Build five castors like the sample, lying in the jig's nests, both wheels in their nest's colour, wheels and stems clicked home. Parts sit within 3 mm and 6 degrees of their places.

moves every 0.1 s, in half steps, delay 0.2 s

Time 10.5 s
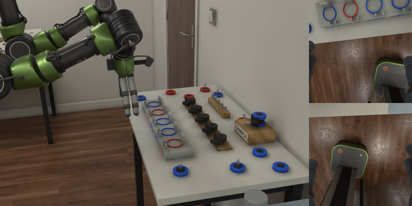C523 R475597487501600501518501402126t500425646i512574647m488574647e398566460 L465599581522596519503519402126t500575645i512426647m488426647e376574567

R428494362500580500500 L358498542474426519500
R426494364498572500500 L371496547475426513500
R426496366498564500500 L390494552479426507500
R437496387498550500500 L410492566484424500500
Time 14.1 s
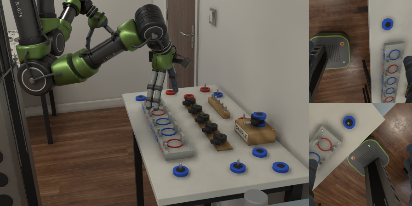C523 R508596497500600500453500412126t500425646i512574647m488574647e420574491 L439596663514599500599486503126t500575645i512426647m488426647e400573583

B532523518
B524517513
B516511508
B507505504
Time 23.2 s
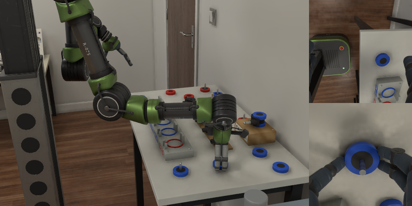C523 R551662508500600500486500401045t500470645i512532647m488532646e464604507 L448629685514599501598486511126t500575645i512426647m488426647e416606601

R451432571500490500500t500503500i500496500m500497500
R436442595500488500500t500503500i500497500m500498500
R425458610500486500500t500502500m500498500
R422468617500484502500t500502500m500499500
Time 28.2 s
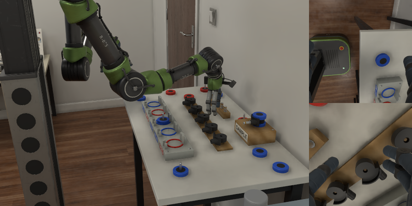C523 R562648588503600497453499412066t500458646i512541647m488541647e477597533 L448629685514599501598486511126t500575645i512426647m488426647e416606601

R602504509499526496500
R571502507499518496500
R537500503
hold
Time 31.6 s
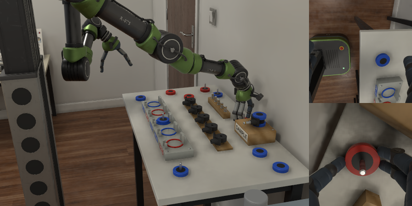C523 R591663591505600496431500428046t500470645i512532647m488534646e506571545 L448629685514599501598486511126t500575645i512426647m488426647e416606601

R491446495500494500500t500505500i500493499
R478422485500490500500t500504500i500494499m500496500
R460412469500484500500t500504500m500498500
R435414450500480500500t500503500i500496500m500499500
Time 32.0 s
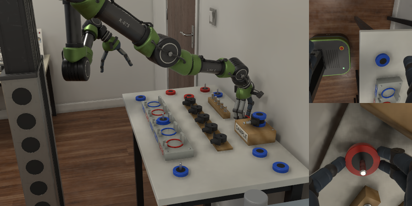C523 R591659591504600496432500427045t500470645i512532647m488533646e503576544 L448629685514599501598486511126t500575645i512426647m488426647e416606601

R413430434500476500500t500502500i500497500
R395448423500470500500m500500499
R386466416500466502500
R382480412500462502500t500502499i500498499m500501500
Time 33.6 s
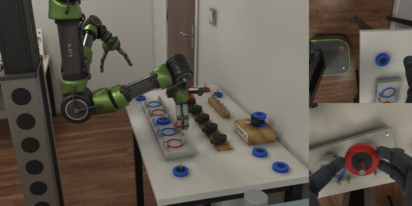C523 R519640539507600500502500400046t500469645i512531647m488533646e433607511 L448629685514599501598486511126t500575645i512426647m488426647e416606601

R493506495498498500500i500496499
Rt500502500i500497500m500499500
Ri500496500
hold
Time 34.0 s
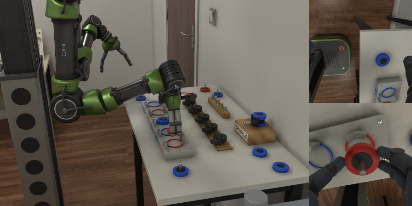C523 R514643535506600501506500400046t500469645i512531647m488533646e428607511 L448629685514599501598486511126t500575645i512426647m488426647e416606601

R498508502500500502500i500496499
R499526504499500506500i500497499
R499540506497500508500
R501548504t500502500m500500499
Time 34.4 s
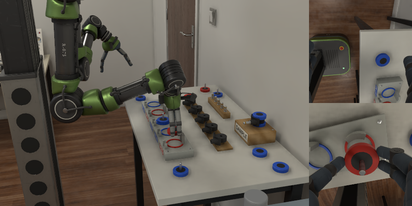C523 R514643535506600500507500400046t500469645i512531647m488533647e428607511 L448629685514599501598486511126t500575645i512426647m488426647e416606601

R502546502m500501500
R502538500m500499500
R500526500t500504499
Ri500496499m500498500
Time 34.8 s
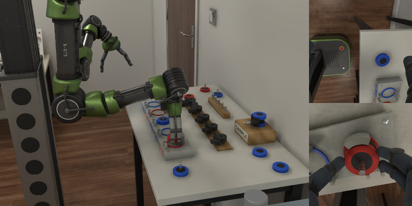C523 R514651536502600499507499400047t500468646i512531647m488533646e429607511 L448629685514599501598486511126t500575645i512426647m488426647e416606601

hold
Rt500503500i500497500
hold
Ri500496500
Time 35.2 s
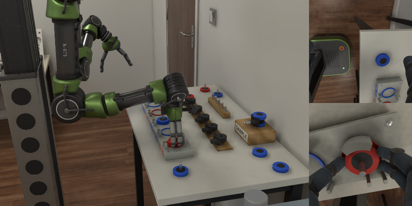C523 R514655536502600499507499400046t500469645i512531646m488533646e429607511 L448629685514599501598486511126t500575645i512426647m488426647e416606601

Rt500502500i500498500m500499500
R498498498t500500499i500499500m500499500
R498496498t500499500i500502500m500502500
Rt500497500i500503500m500503500
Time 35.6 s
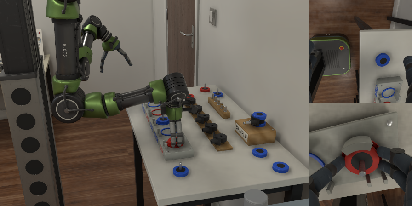C523 R514655536502600499507499400047t500469646i512531646m488533647e429607511 L448629685514599501598486511126t500575645i512426647m488426647e416606601

R500486500t500496500i500504500m500505500
R500470500t500491500i500508500m500508500
R499452492502504500500t500492500m500505500
R499434478502510500500
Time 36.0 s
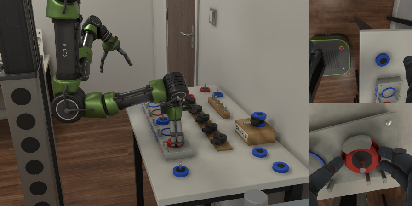C523 R514653536502600499507499400053t500465646i512535647m488537647e429607511 L448629685514599501598486511126t500575645i512426647m488426647e416606601

R504434449500520502500
R507444414500532502500
R508466386500540502500
R508486372500548502500
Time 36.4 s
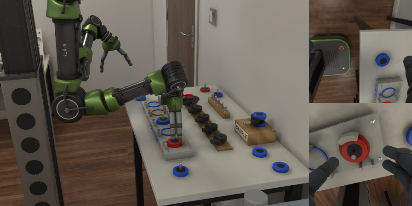C523 R515642530502600500499500400065t500459646i512540647m488540647e429607512 L448629685514599501598486511126t500575645i512426647m488426647e416606601

R508510374500546502500
R508532386500540502500
R505548413498530502500
R501552447498520502500
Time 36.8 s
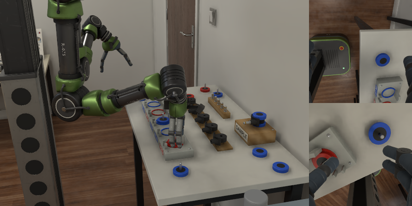C523 R516641508501600501471501404065t500459646i512541646m488541647e430607514 L448629685514599501598486511126t500575645i512426647m488426647e416606601

R499540476498512500500
R497522492
hold
hold
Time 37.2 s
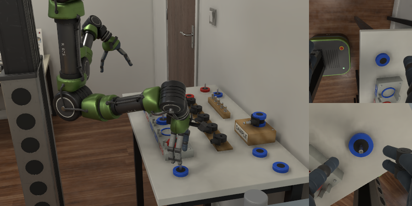C523 R517649499500600501460500408065t500459646i512541646m488541647e431607515 L448629685514599501598486511126t500575645i512426647m488426647e416606601

hold
R500500500
hold
R500508500
R500524502500498500500
R500542502
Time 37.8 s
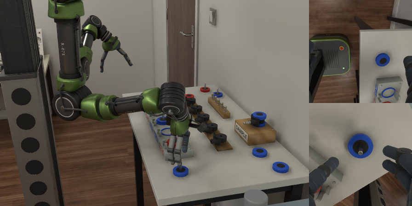C523 R517649499500600500460500409065t500459646i512541646m488541647e431607516 L448629685514599501598486511126t500575645i512426647m488426647e416606601

R500556502
R500558500
R498550500
R498534498
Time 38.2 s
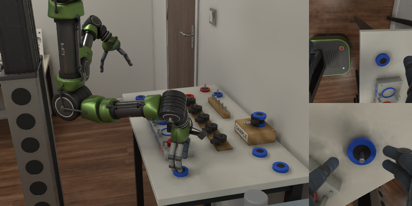C523 R517657500500600500460500408065t500459646i512541646m488541647e431607516 L448629685514599501598486511126t500575645i512426647m488426647e416606601

hold
hold
hold
hold
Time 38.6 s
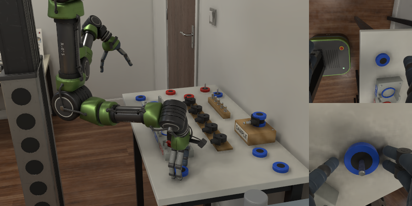C523 R517663499500600500460500408065t500459646i512541646m488540647e430607516 L448629685514599501598486511126t500575645i512426647m488426647e416606601

hold
R500500500
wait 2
R500500500t500505500i500495500m500495500
hold
Rt500505500i500495500m500495500
Rt500505500i500495500m500495500
Rt500505500i500495500m500495500
Ri500495500m500495500
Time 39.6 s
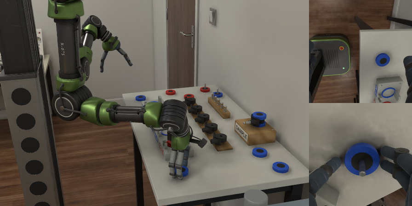C523 R517663500500600500460500408057t500463646i512537646m488537647e430607516 L448629685514599501598486511126t500575645i512426647m488426647e416606601

Rt500505499
Rt500509498i500494499m500494499
Rt500512497i500491498m500491498
Rt500509498
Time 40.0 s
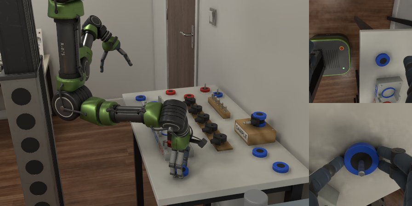C523 R517663500500600500460500408048t500467646i512532647m488532647e430607516 L448629685514599501598486511126t500575645i512426647m488426647e416606601

R500488500t500507499i500494499m500493499
R498468502500498500500t500505500i500496500m500495500
R498442512500492500500t500503500m500496500
R494422529500486500500t500503500i500497500m500497500
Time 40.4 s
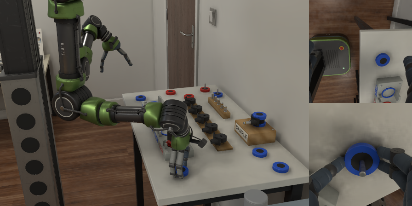C523 R517663500500600500460500408045t500470645i512531646m488532646e430607516 L448629685514599501598486511126t500575645i512426647m488426647e416606601

R489416556500480500500t500502500i500498500
R485422587500472500500m500498500
R482436613500464500500t500501500i500499500
R479452632502458500500
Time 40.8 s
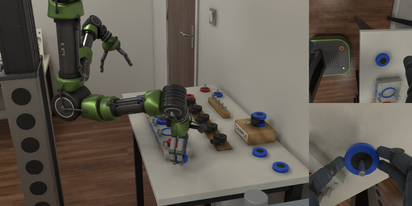C523 R517651504500600500467500406046t500469646i512531647m488532647e430607515 L448629685514599502598486511126t500575645i512426647m488426647e416606601

R478466642502454500500
R477480648502452500500m500499500
R477490648502456500500
R478498646502464500500i500499500
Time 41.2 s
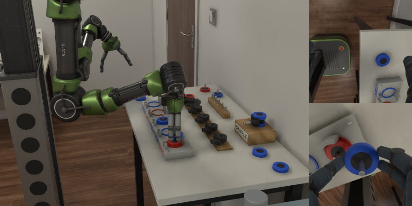C523 R514641526500600499491499400047t500468646i512532647m488532647e429607513 L448629685514599501598486511126t500575645i512426647m488426647e416606601

R480508624502472502500
R485520591502482502500
R491522554502488500500t500501500
hold
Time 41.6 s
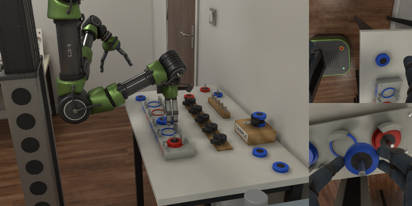C523 R510640552501600499515499401047t500468646i512532647m488532647e433607510 L448629685514599501598486511126t500575645i512426647m488426647e416606601

hold
hold
R498500498
R498500500502500500500
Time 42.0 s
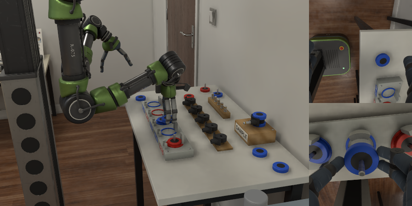C523 R509643559501600499520499402047t500468646i512532647m488532647e435607510 L448629685514599501598486511126t500575645i512426647m488426647e416606601

hold
hold
R498516498
R496534499
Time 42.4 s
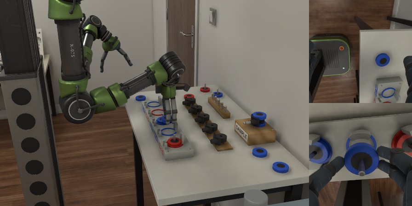C523 R509643559501600500520500402047t500468646i512532647m488532647e435607510 L448629685514599501598486511126t500575645i512426647m488426647e416606601

R498548498
R500550500
R502542500
R500530500
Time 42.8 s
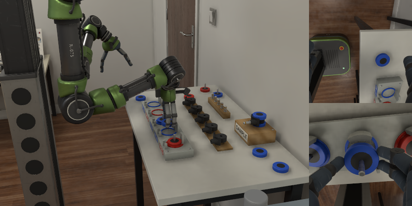C523 R509648559501600500520500402047t500468646i512532647m488532647e434607510 L448629685514599501598486511126t500575645i512426647m488426647e416606601

R500516500
R498508498
hold
hold
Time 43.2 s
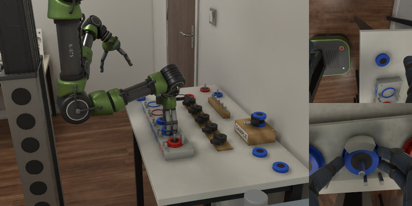C523 R510654559501600500520500402047t500468646i512532647m488532647e433607510 L448629685514599501598486511126t500575645i512426647m488426647e416606601

R498500498 L518502498500502500500t500496500i500504500m500504500
R498498500t500501500i500499500m500499500 L544506494500504500500t500488500i500512500m500512500
R498496500t500499500i500501500m500501500 L581512490502508502500t500488500i500512500m500512500
R498492500t500498500i500503500m500503500 L611516486502510502500t500489500i500511500m500511500
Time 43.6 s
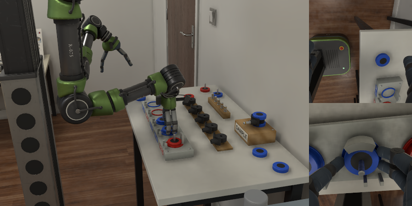C523 R509654559501600500520500402047t500468646i512532647m488532647e433607510 L448629685514599501598486511126t500575645i512426647m488426647e415606601

R500478498t500496500i500504500m500504500 L633520483502514502500t500489500i500511500m500511500
R504460498500504500500t500495500i500505500m500505500 L643522484502516502500t500489500i500511500m500511500
R519444492500518500500t500493500i500506500m500505500 L647522481502518502500t500489500i500511500m500511500
R540436481502536500500t500495500i500504500 L649522481504520501500t500489500i500511500m500511500
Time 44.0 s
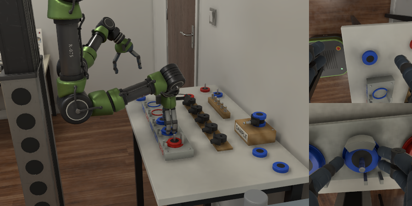C523 R509653559501600500520500402051t500466646i512534647m488534647e433607510 L466632683512599502599488505101t500559646i512442647m488442647e411606605

R567438459502556500500 L649522481504522503500t500494500i500504500m500504500
R587446438504570499500 L649520481504526503500t500490500i500507500m500507500
R595458425504580499500 L649520481504526503500t500498500i500503500m500503500
R589470422504582499500 L649520481502528504500t500497500i500505500m500505500
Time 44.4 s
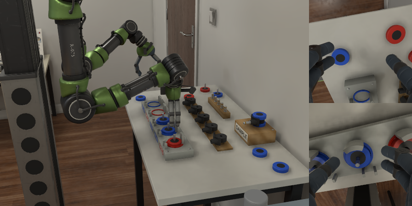C523 R516643556501600501501501400062t500460646i512538647m488539647e436608511 L493636679509600502599491493076t500547646i512454647m488454647e415608618

R579478421504584498500 L649522481502526504500t500486498i500511499m500511499
R565484421504584498500 L649520483502526504500t500499500i500502500m500502500
R550488419504586498500 L647520483504524501500t500502500
R535492413504584498500 L647520483504524501500
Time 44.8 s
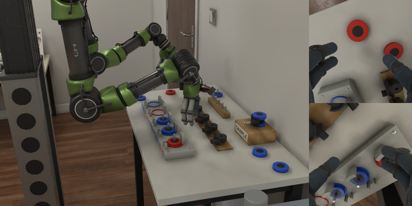C523 R531637544501600503458503409062t500460646i512539647m488539647e442608513 L516640676506600503597494478068t500543646i512458647m488458647e431606630

R511494398505582495500 L647520481504522501500
R489496382505576495500 L647520483502520502500
R458498374503560496500 L643520484502516502500
R433498373501542496500 L635518485502514502500
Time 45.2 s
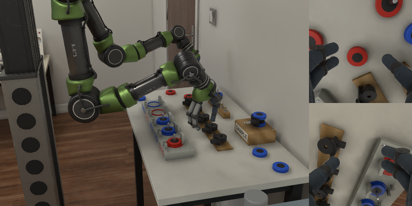C523 R540635527505600505415506448062t500460646i512539647m488539647e440608512 L547645673504600504592498462065t500542646i512460647m488460647e451599638

R414498378499524496500 L609512486502510500500
R402500383499512496500 L578508492
R395500390499502496500 L540504497500504498500
R392500395498498496500
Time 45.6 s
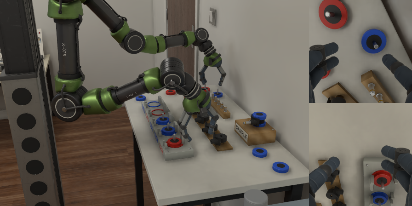C523 R530634504509599506403510477062t500460646i512539647m488539647e428607515 L571648669502600505588501453065t500542646i512460647m488460647e474585643

R390500397498494496500
R390500399496492499500
R395500401496492499500 L500498500
R403500406496492499500
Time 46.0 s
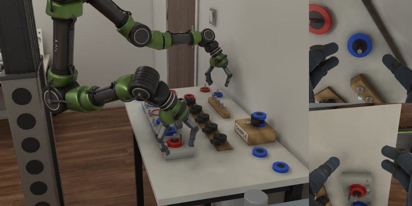C523 R512634485512599506403513478062t500460646i512539647m488539647e420605526 L576649669503600505588500452065t500542646i512460647m488460647e479580644

R423502421
R446502440498494500500
R469500464
hold
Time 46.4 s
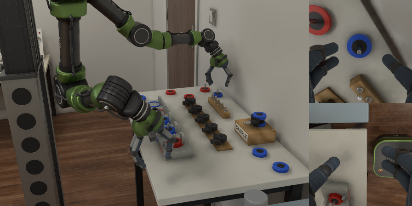C523 R495634469514599504404514474062t500460646i512539647m488539647e427605532 L577649669503600505588500452065t500542646i512460647m488460647e479580644

hold
hold
hold
L496514499502498500500
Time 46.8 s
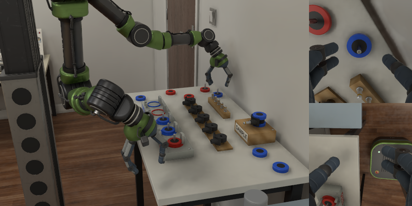C523 R491634464513599504405514473062t500460646i512539647m488539647e430605531 L577649669503600505588500452065t500542646i512460647m488460647e479580644

L496532499
L496550497
L498556498500500500500
L498554498
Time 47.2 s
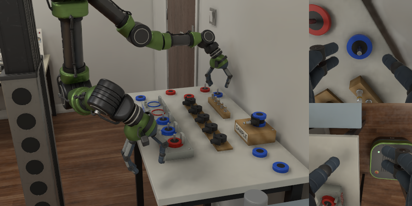C523 R491634464513599504405513472062t500460646i512539647m488539647e430605531 L576652669503600506588500453065t500542646i512460647m488460647e479580644

L498542500
L498522500
hold
L496500499
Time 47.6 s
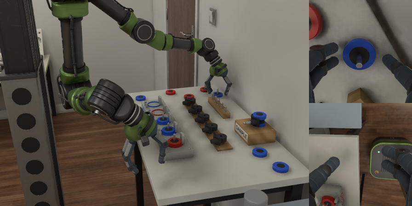C523 R491634464513599504405513472062t500460646i512539647m488539647e430605531 L576662669503600506588500453065t500542646i512460647m488460647e483576645

hold
hold
Lt500496500i500504500m500504500
Lt500495500i500505500m500505500
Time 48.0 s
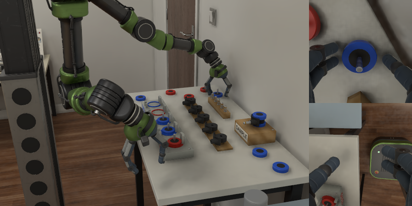C523 R491634464513599504405513472062t500460646i512539647m488539647e430605531 L576663669503600506588500453065t500542646i512460647m488460647e484575645

Li500505500
Lt500495500i500505500m500505500
Lt500495500i500505500m500505500
Lt500495500m500505500
Lm500505500
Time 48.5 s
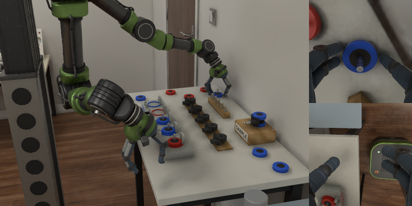C523 R491634464513599504405513472062t500460646i512539647m488539647e430605531 L576663669502600506588501452057t500537646i512464647m488462647e484575645

Lt500497499i500502499m500502499
Lt500493498i500506499m500505499
Lt500490497i500509498m500507499
L498494498t500490498i500510498m500507499
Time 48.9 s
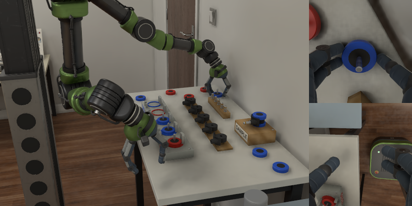C523 R491634464513599504405513472062t500460646i512539647m488539647e430605531 L576663669502600506588501453048t500532645i512468647m488466646e484575645

L496478499500502500500i500510498m500507499
L491460495500504500500t500492499
L472444485500508500500t500493499i500508499m500505500
L446438473500512500500t500495499i500506499m500504500
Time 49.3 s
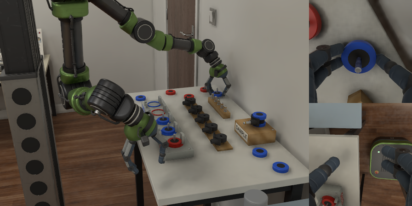C523 R491634464513599504405513472062t500460646i512539647m488539647e430605531 L576661668502600506588501452045t500530645i512469646m488468646e483576645

L416442458500518500500t500495499i500505499m500503500
L392448447500524500500t500496500i500504500m500502500
L375462439500530500500t500497500
L369470434500534500500
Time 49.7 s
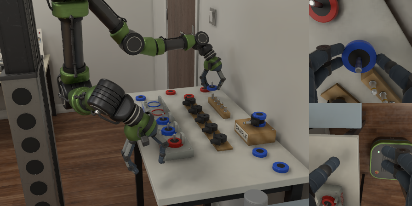C523 R491634464513599504405513472062t500460646i512539647m488539647e430605531 L569652665503600506584500446046t500531645i512469647m488468646e471588641

L368478432498538502500t500498499i500504499m500501499
L368484432498542502500t500498500i500503499m500501500
L369488434498544502500m500500499
L367492434498544502500t500496499i500504499m500501500
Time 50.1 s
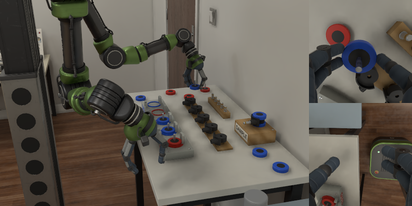C523 R491634464513599504405513472062t500460646i512539647m488539647e430605531 L543645652505600505570500428047t500532645i512469647m488467646e450601633

L368492432498540502500t500494499i500505499m500503500
L368492432498536502500
L371492434498532500500
L375494437498526500500t500496499
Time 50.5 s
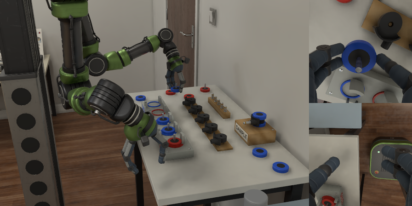C523 R491634464513599504405513472062t500460646i512539647m488539647e430605531 L522644642506600504552500414047t500531645i512469647m488467646e431606626

L396494447500520502500t500497500i500504500m500502500
L424496461500514502500t500498500i500503500m500501500
L457498477
L481500490t500498500
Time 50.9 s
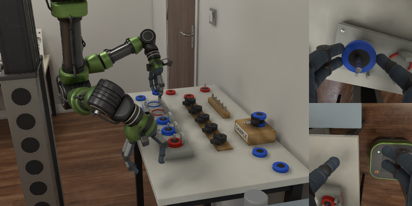C523 R491634464513599504405513472062t500460646i512539647m488539647e430605531 L499643630506600503535500406047t500531645i512468647m488467647e411607618

hold
Lt500499500i500502500m500500499
hold
L498500500
